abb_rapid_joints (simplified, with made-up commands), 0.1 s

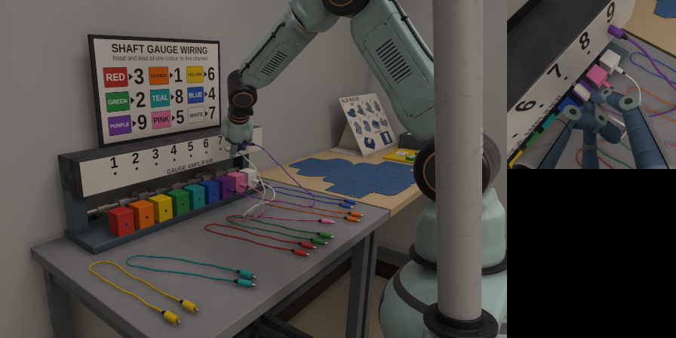R joints 0 22 101 -58 29 -139, 600 -104 1029, 49 -41 -77, -87 -22 -44, 14, tips 0 28 100, 10 1 143, -8 0 142. Torso joints 272. Base. Camera -174 737 1295, 62 -74 -27, -77 -64 1
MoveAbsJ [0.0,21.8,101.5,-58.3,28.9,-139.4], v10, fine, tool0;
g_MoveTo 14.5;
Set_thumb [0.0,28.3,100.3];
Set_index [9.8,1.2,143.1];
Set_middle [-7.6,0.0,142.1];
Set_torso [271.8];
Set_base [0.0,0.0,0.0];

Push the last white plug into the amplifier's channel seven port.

MoveAbsJ [0.1,22.2,100.9,-58.5,28.8,-139.0], v50, fine, tool0;
g_MoveTo 0.2;
Set_thumb [0.0,28.2,100.4];
Set_index [-4.1,-0.5,135.5];
Set_middle [5.8,-1.4,134.7];
Set_base [-0.1,0.0,0.0];
